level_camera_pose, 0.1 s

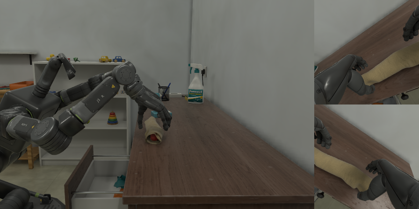R -12 250 914, -1 99 16, 100 -1 9, 76, tips 15 2 124, 21 92 125, 4 92 125, -12 93 122, -28 93 108. L -26 253 1097, 3 100 -9, -99 2 -11, 62, tips 15 -8 124, 21 -85 125, 4 -85 125, -12 -86 122, -28 -88 110. Base. Camera 1108, 0 18 98, 100 -1 0
R497563478499599516600499509076t500500500i500500500m500500500r500500500l500500500 L493563524503600491401502489062t500500500i500500500m500500500r500500500l500500500 B500500500

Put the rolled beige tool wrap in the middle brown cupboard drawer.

R497564479499599516600499509076 L494565524503600491401502489062
